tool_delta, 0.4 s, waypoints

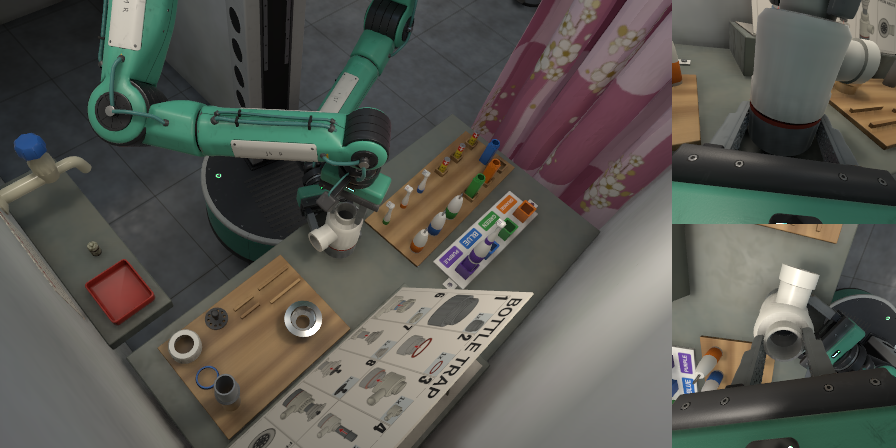R 109 768 471, -1 100 -1, -91 -1 42, 41. L 107 875 475, 32 8 -94, -95 -1 -32, 71. Base. Camera 1696, 10 86 50, 99 -11 0

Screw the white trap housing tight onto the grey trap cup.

R500500501500500595493 L500500499500499500493 B500500500
